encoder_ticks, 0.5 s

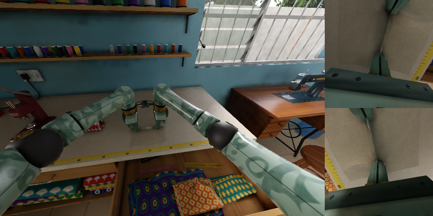R joints 84 5 -53 54 98 -121 -10, 652 -63 155, 1 12 -99, 100 0 1, 2. L joints 94 6 -77 51 112 -105 -14, 652 47 155, 1 -12 -99, -100 0 -1, 2. Torso joints 196. Base. Head -10 35. Camera 217 -15 587, 81 -14 -57, -17 -98 0
3000,2102,1445,2663,3167,668,1938,2,3119,2122,1168,2630,3326,854,1893,2,196,0,0,2048,1934,2447

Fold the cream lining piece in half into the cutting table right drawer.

3004,2105,1446,2670,3177,659,1949,0,3123,2128,1168,2645,3333,846,1906,5,196,0,0,2048,1933,2447
